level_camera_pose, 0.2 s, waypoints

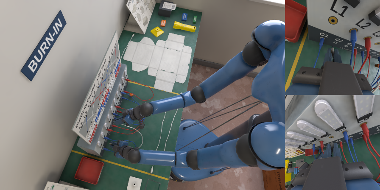R -128 1135 356, -76 64 -11, 24 44 87, 11. L -160 1218 233, -62 67 40, 26 -31 92, 11. Base. Camera 2066, 2 90 43, 100 -2 0
R468784339424564489524544587011 L460805308438567540526469592011 B500500500

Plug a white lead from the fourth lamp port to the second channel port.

R466785339424564489524544586000 L459806311438567540525469592000
